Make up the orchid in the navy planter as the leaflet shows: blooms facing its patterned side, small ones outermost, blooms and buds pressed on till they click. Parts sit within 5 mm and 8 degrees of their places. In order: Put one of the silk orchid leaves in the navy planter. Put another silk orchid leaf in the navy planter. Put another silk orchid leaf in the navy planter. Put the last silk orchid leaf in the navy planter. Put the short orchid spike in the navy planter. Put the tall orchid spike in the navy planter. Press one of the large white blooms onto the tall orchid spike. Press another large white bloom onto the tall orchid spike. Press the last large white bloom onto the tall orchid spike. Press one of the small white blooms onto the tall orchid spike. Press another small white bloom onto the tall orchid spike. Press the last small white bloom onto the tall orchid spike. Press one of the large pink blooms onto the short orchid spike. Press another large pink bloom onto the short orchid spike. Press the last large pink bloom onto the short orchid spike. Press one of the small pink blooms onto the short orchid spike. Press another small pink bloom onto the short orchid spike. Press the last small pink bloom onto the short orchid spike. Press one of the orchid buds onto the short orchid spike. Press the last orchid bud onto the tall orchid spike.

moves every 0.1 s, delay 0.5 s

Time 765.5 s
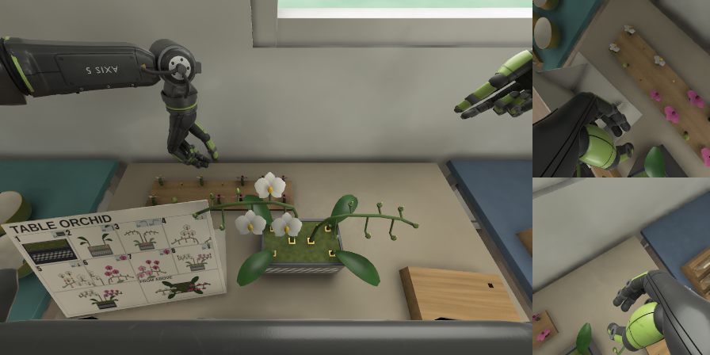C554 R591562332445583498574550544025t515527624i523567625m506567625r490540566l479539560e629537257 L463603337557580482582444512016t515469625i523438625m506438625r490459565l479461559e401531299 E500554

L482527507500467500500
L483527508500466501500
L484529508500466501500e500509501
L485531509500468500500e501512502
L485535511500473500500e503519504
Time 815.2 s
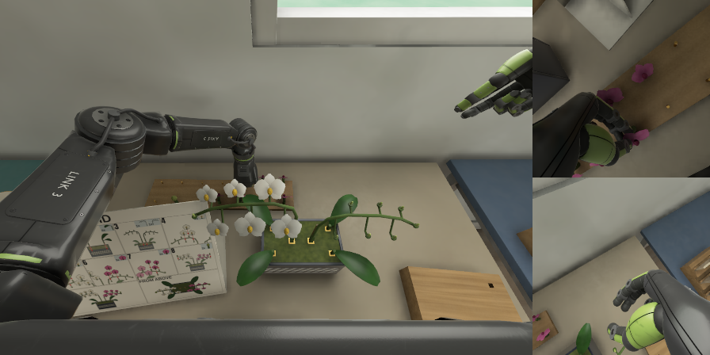C554 R590562332445583498574550544025t515527624i523567625m506567625r490540566l479539560e629537257 L479654360501585553501447585000t515462624i524448626m507447626r490460565l479461558e435563312 E500554

hold
hold
L501491497
L502481494500502500500
L505468490500510499500
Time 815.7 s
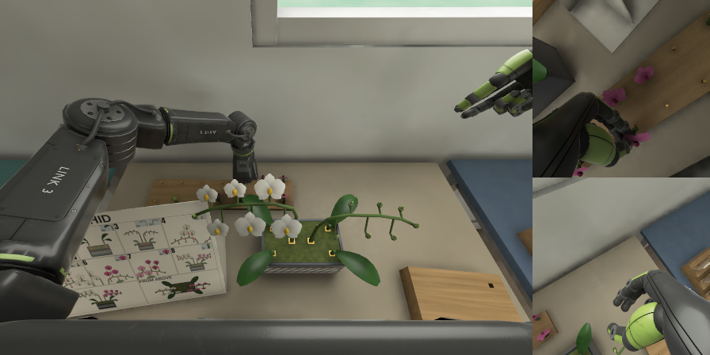C554 R590562332445583498574550544025t515527624i523567625m506567625r490540566l479539560e629537257 L479648360501585553501447585000t515463624i524449626m506447625r490459561l478460555e433559313 E500554

L508459487500518499500
L509459485500526499500
L508464485499531499500
L508467486499533499500
L510467486500534499500
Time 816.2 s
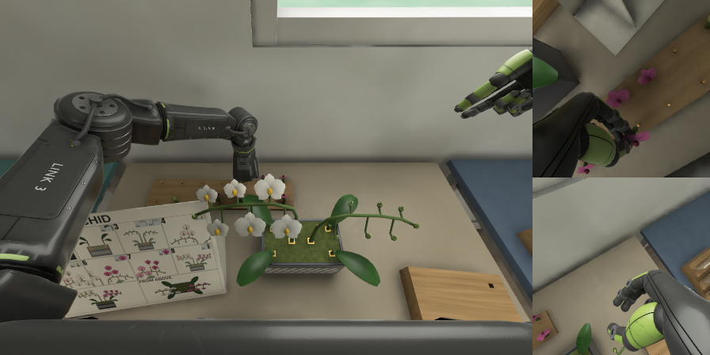C554 R590562332445583498574550544025t515527624i523567625m506567625r490540566l479539560e629537257 L480643359502585553504447585000t515463624i524449626m506447625r490459561l478460555e432557313 E500554

L511469484500534499500
L512470483499533499500
L513471482499533500500
L515472482499533500500e505485499
L516474481499534499500e506485499
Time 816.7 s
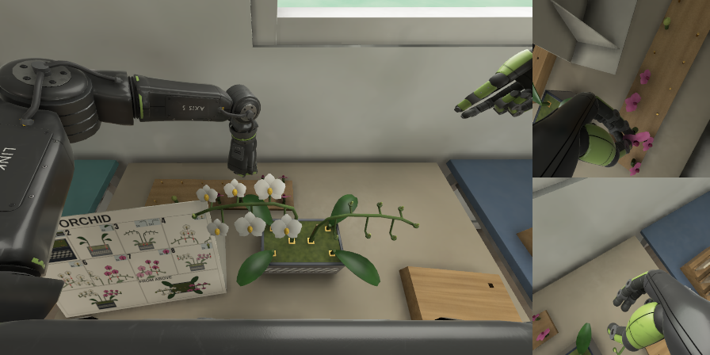C554 R590562332445583498574550544025t515527624i523567625m506567625r490540566l479539560e629537257 L486625352527585546540447575000t515463624i524449626m506447625r490459561l478460555e426544312 E500554

L517475480499534499500
L517477479499533500500
L518478478499533500500
L520479477499534500500
L521481477499534500500
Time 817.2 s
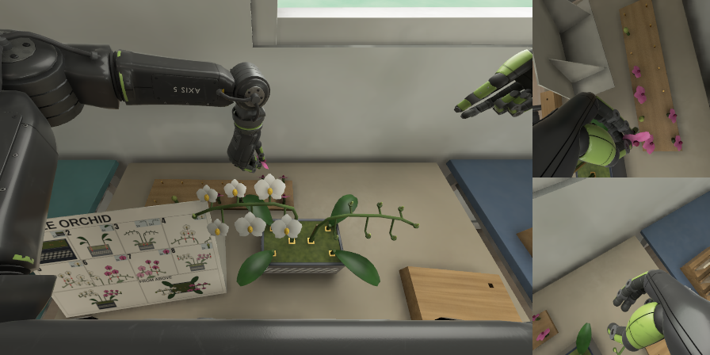C554 R590562332445583498574550544025t515527624i523567625m506567625r490540566l479539560e629537257 L495608341551585517578447533000t515463624i524449626m506447625r490459561l478460555e425536311 E500554

L522483475498533500500
L523485475498533500500
L524487474499533500500
L524489474499533500500
L524492472499534500500
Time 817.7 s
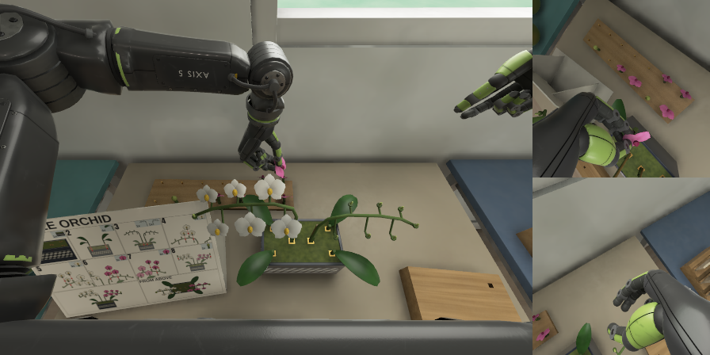C554 R590562332445583498574550544025t515527624i523567625m506567625r490540566l479539560e629537257 L505597329550585483583447482000t515463624i524449626m506447625r490459561l478460555e430530310 E500554

L525494472499534500500e528497499
L526497471500533500500
L527500469500532500500
L528505466499527500500
L528510465500521500500
